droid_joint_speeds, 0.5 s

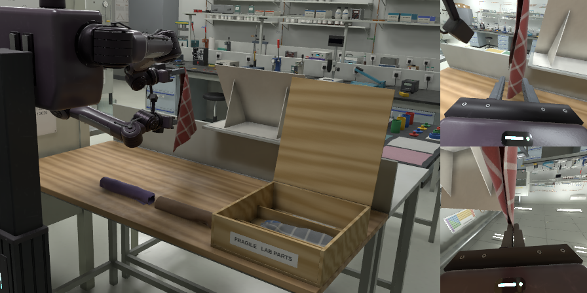R joints 89 -11 -111 58 -45 -88 -27, 702 62 1303, 94 -30 14, 31 95 0, 2. L joints 36 6 -85 75 84 -48 18, 598 28 1110, 95 25 -21, 25 -97 0, 36. Torso joints 942. Base. Camera -802 -1187 1544, 79 54 -28, 58 -82 4

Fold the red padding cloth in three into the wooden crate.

[0.00, 0.00, 0.00, 0.00, 0.00, 0.00, 0.00, 1.00, -0.02, 0.03, 0.02, 0.04, -0.03, 0.04, 0.01, 0.67, 0.000, 0.000, 0.000, 0.000]
